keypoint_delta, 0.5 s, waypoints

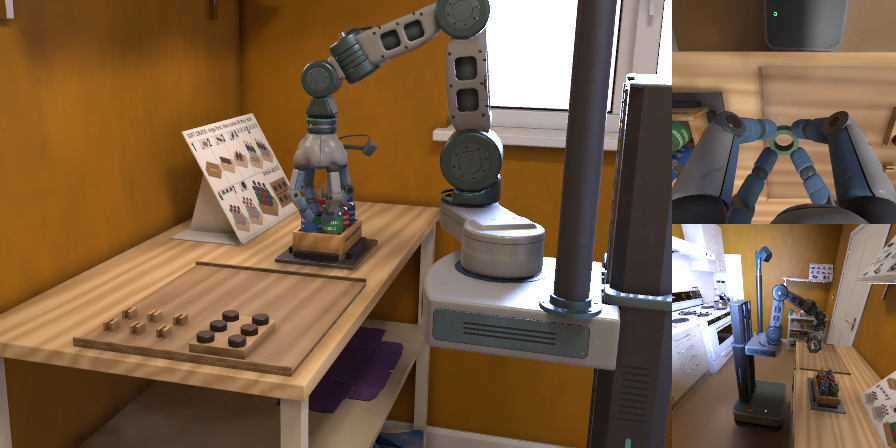R -25 374 1563, 0 100 -1, -88 -1 -48, 30, tips 0 -25 157, 25 0 157, 0 24 157, -25 0 157. Base. Camera 1331, 0 25 97, 100 -1 0

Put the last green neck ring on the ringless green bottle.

R523461693487499494513500508t500504498i493500497m500493497r506500497 B500500500
